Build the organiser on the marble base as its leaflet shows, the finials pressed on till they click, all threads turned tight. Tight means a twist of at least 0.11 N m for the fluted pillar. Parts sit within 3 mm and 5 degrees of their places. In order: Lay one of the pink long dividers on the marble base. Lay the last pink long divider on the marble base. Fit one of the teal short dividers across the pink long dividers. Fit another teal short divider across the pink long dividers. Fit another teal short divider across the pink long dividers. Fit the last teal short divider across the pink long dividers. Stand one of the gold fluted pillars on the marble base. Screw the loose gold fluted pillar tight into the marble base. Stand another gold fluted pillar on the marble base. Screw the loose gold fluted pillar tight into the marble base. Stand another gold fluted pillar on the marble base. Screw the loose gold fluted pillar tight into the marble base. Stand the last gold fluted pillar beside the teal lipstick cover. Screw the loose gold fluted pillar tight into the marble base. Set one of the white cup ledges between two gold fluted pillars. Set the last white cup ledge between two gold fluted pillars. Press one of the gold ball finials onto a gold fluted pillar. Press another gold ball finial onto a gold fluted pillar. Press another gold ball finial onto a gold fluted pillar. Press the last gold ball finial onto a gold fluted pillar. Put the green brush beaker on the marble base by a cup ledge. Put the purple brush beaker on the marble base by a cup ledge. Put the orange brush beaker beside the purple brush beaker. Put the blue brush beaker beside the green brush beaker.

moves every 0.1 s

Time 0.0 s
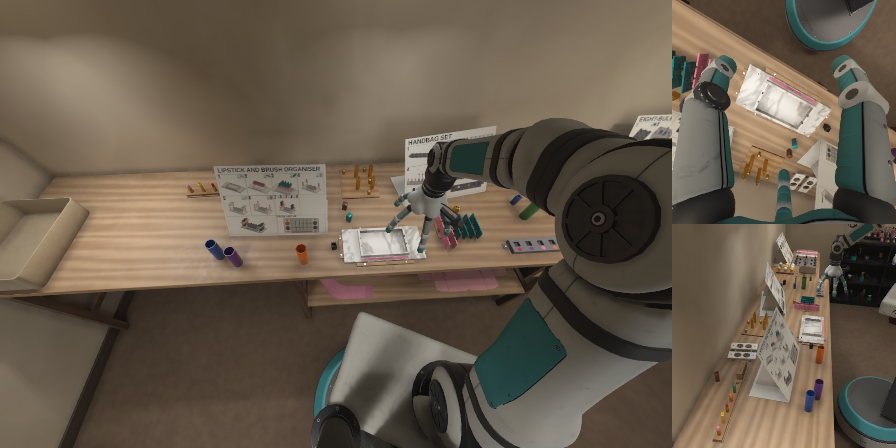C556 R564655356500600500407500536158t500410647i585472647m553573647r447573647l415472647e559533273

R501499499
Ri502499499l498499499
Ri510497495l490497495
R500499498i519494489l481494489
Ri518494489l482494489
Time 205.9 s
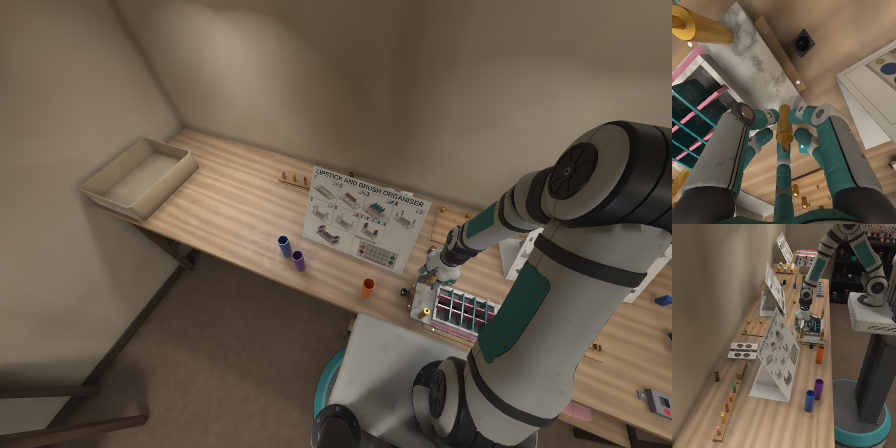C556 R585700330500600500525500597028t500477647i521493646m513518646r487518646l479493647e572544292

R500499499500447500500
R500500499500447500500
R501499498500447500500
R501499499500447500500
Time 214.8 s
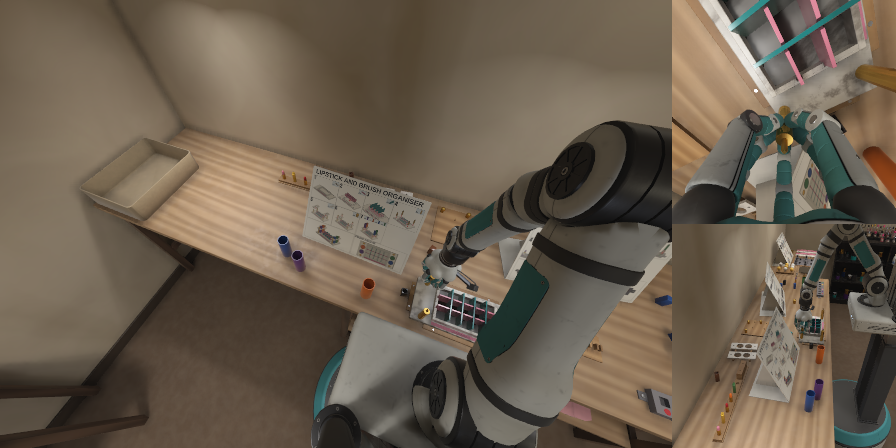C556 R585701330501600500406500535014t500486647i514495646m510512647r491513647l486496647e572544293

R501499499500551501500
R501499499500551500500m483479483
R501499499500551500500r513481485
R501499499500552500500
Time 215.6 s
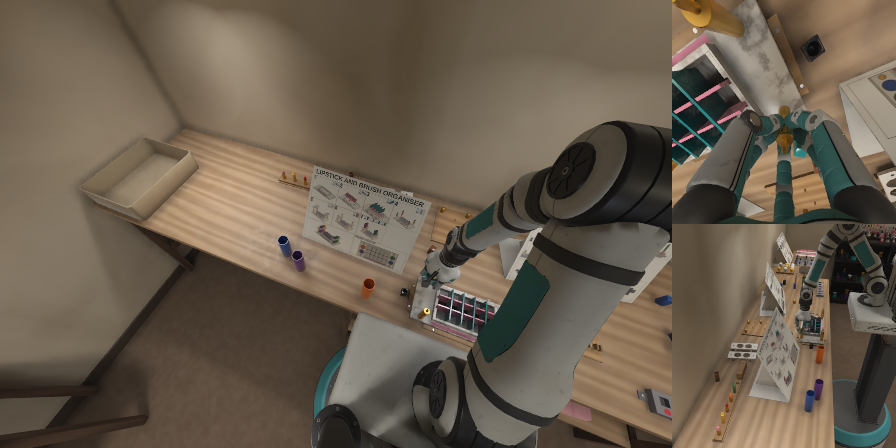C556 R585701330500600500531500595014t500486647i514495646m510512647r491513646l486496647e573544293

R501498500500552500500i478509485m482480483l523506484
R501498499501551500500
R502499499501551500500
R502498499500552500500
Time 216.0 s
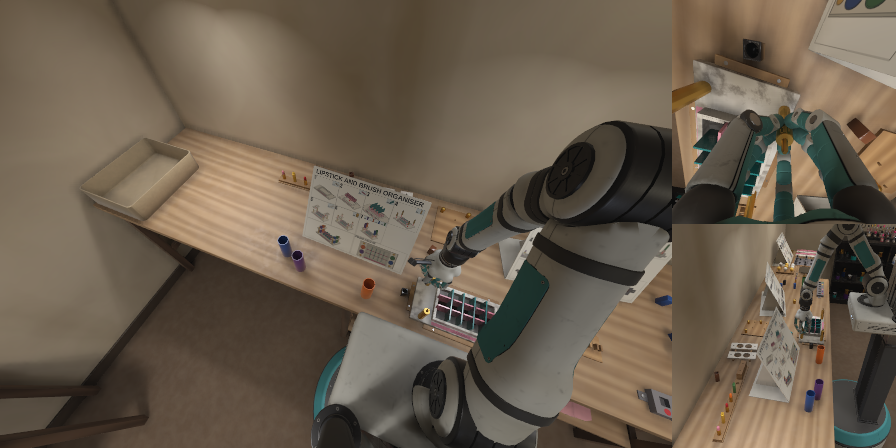C556 R585701330500600500584500555014t500486647i514495646m510512647r491512646l486496647e573544293

R502498499500552500500
R502498499500551500500
R502498499500551500500
R502498499500552500500
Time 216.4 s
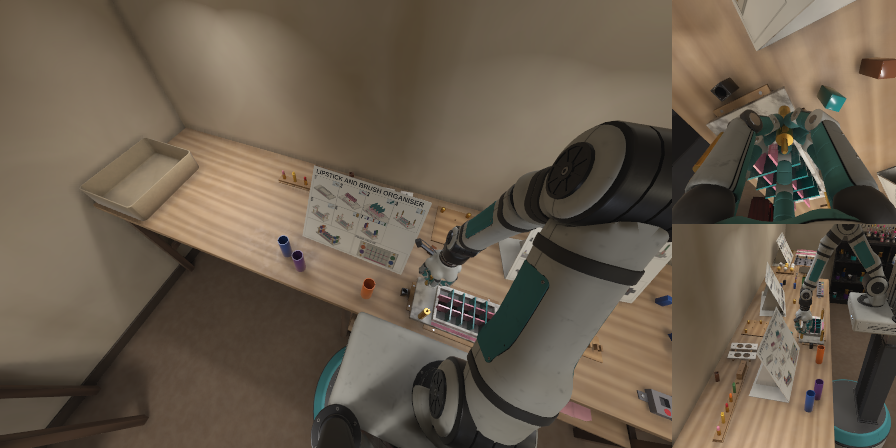C556 R585701330500600500596500472014t500486647i514494646m511511647r492513646l486497647e573544293

R502498499501552499500i479512484m481481483l524504484
R502498499501552499500
R502498499500552500500i481515485m478484483r508479486l525500485
R502498499500550500500i482517485m475486483r504477486l525495485
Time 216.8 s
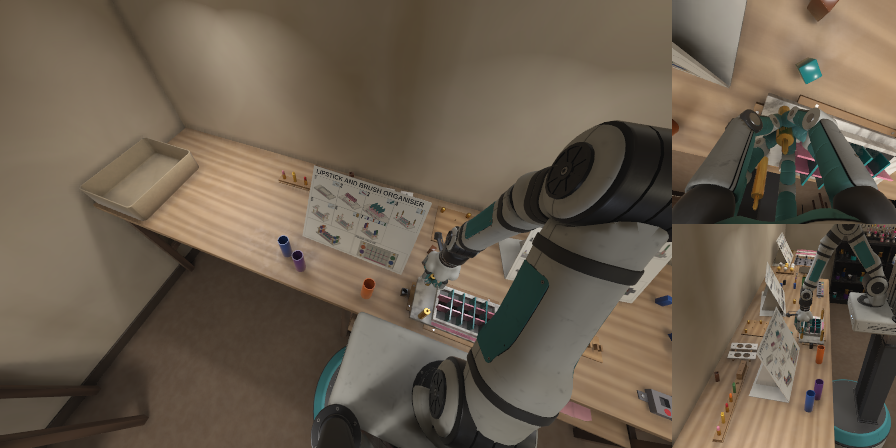C556 R585701330500600500549500413014t500486647i511490645m514507646r498515645l486502646e573544293

R502498498500533500500t501518489i484520486m474489484r502475486l526491485
R502497498500513500500t501518489i486522486m473492485r500474486l526487485
Rm473494485r499474486l528484484
Rt501518489i486522486m472495486r498473486l529482484
R500497498500501500500t501515491i487517489m477496489r499478489l525487487
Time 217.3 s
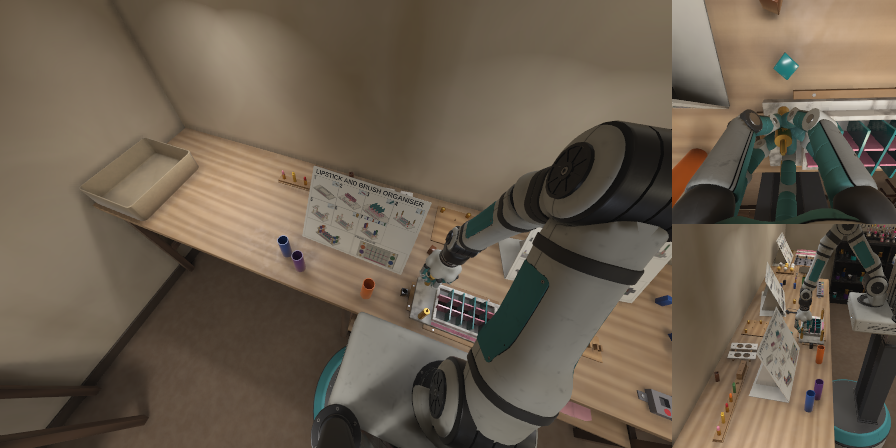C556 R585701330500600500523500403013t500486647i511491645m513504645r498515645l485504646e573544293

R500497498500508500500t500506497i495505497m493497497r501492497l509498496
R500497498500515500500t500499500i500499500m500500499r500501500l499500500
R500497498500518500500i501500500m500501500
R501497498500518500500r498500500l499498500
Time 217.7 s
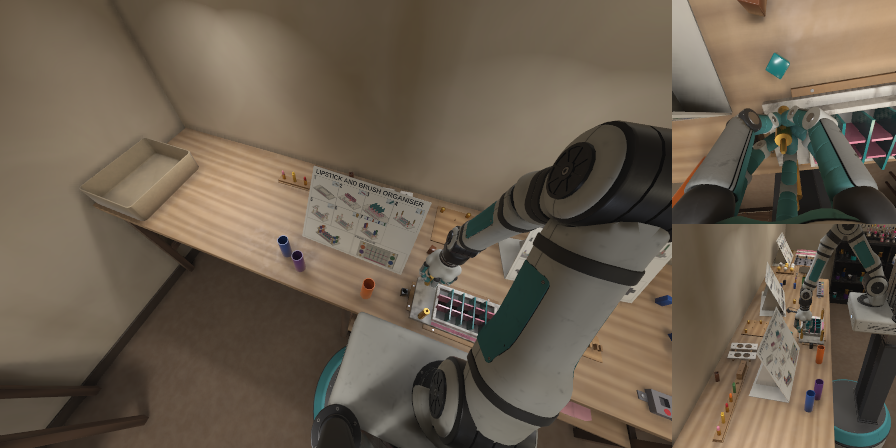C556 R585701330500600500505500400017t500483648i513489646m515505646r499517645l483505646e573544292

R501489499500512499500t500500499i500501499m499501500r498500500
R500479499t500498499i501501499m500503500r497502500l498498500
R500469498500501500500t500494499i506500500m502509500r493504500l495494500
R500465498t500492500i510500501m504513500r489505501l492491500
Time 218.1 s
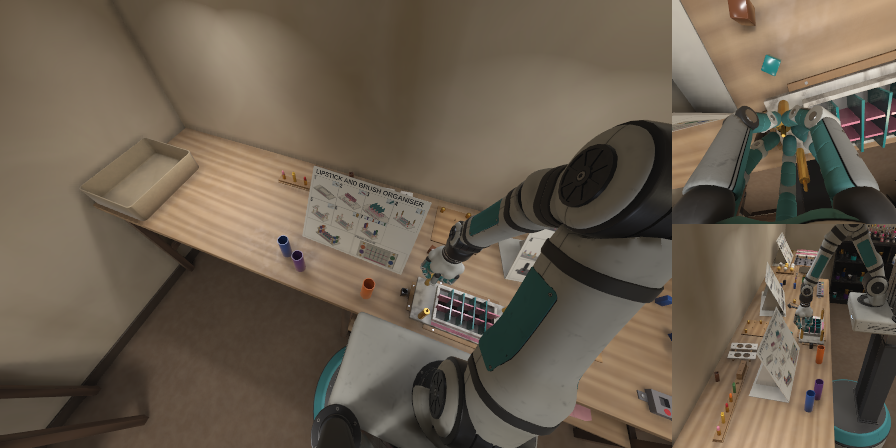C556 R585693330501600500494500400021t500481647i514490645m515508646r495518645l481502646e570539285

R501469499t500494500i509501501m501512501r491503501l495492501
R501476499i506502501m499507501r495501501l497494501
R501486499
R500495499m499501500r499499500l500498500
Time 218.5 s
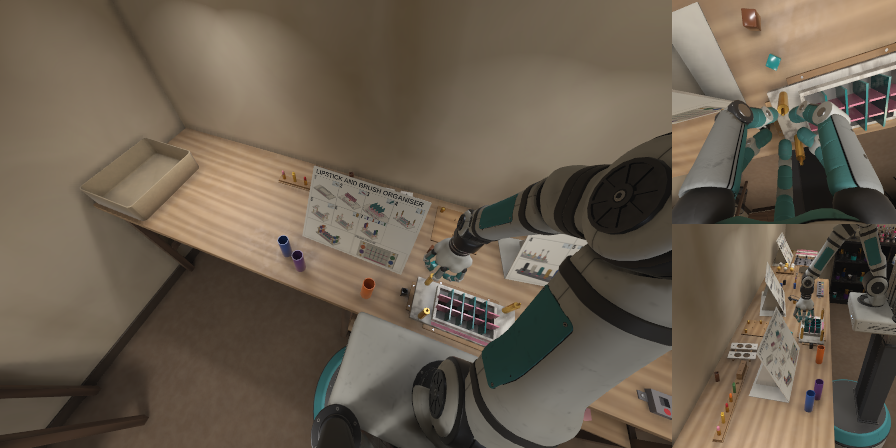C556 R585682330500600500494500400034t500475647i523492646m516519647r487521646l476494647e567535277

Rr499499500
hold
hold
hold
Rt500498501i504499502m501503501r498502501l497498501
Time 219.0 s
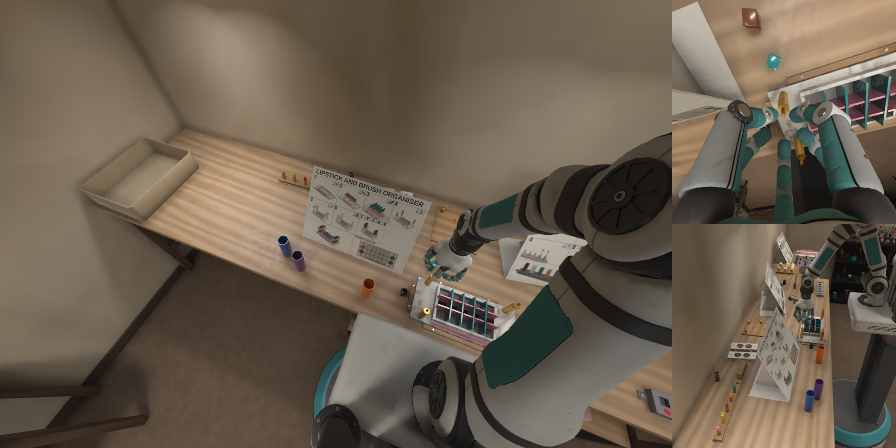C556 R585682330500600500494500400034t500475647i523492646m515520646r485520646l476493647e567535277

Rt500484505i518494506m509514505r490513505l480493505
Rt500463506i553483503m522532506r477531506l443481502
Rt500450501i572477490m529540501r471540501l425476488
Rt500456495i566479478m529539495r472539495l440481482
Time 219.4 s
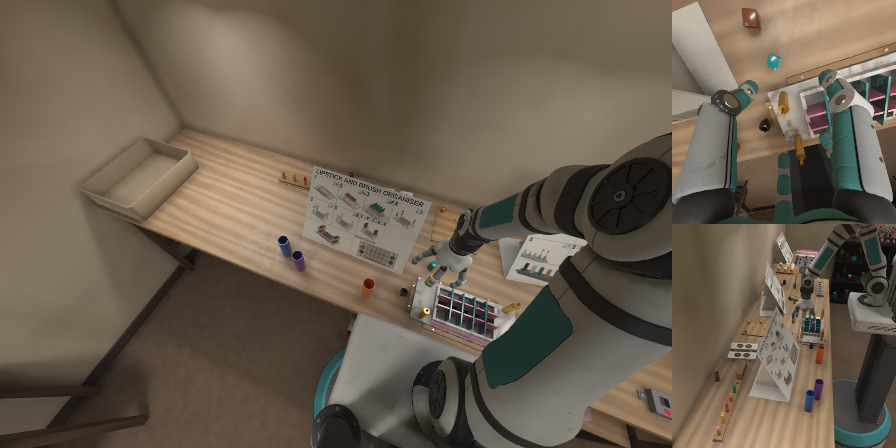C556 R585682330500600500494500400119t500430652i583473648m539554652r461554652l414472647e567535277

Rt500471494i540487479l463488480
Rt500485496
Ri508497493l491497492
hold
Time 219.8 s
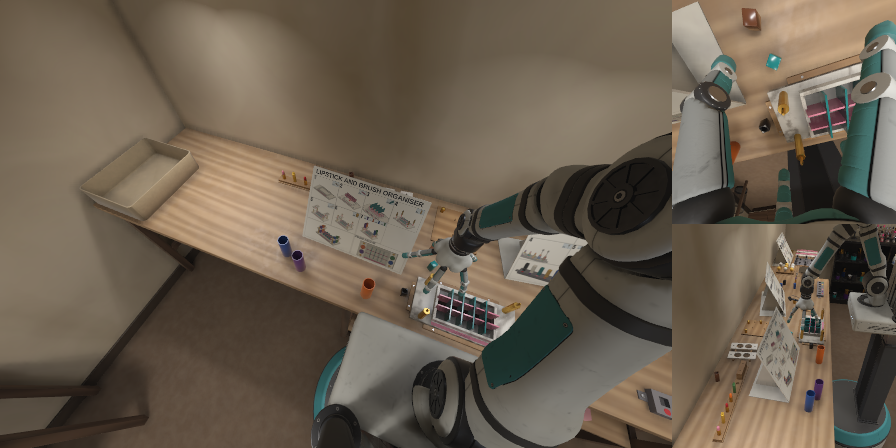C556 R585682330500600500494500400158t500409647i611464631m553572647r448572647l390464632e567535277

R505499502500498500500t500509500m498498500r501498500
R514499509500494500500t500513500m496495500r504495500
R526499517500489500500t500512500m495493500r505493500
R538499526500484500500t500508499m494492499r506492499
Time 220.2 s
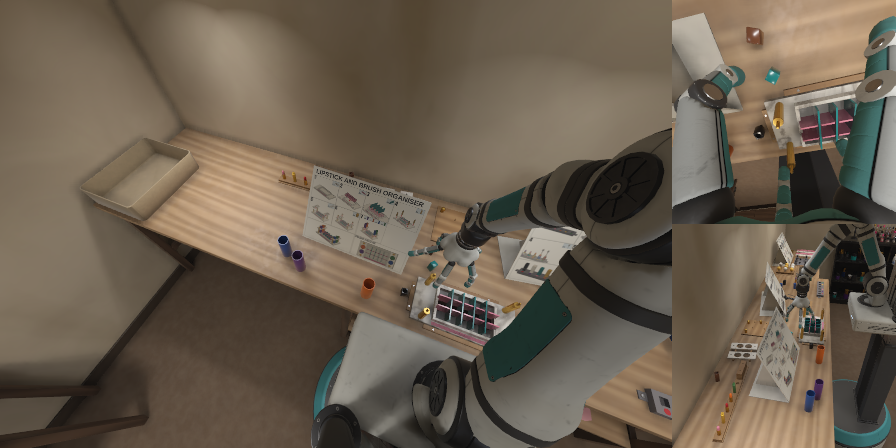C556 R593682336500600500506500400144t500423647i612463629m548566647r452566647l391465633e570536279

R545499534500480500500t500506499m494492499r506492499
R546500539500476500500t500504500m494492500r506491500
R543501542500473500500t500504500m494492500r506491500
R538501546501470500500t500505500m494491500r506491500
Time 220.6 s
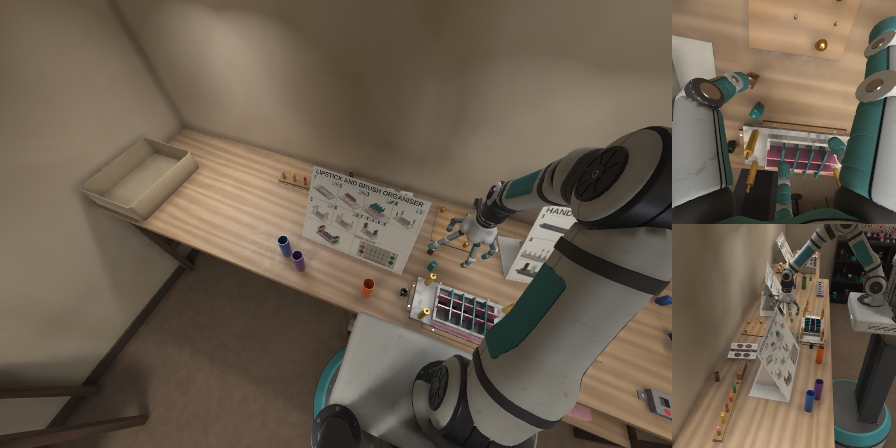C556 R609683351500600499537500407125t500428647i612463629m541557647r459556647l391465633e579544290

R533501550501468499500t500507500m493491500r507491500
R529502554501466499500t500508500m493491500r507491500
R521503556501465500500t500508500m493491500r507491500
R512503557501466500500t500508500m493490500r507491500
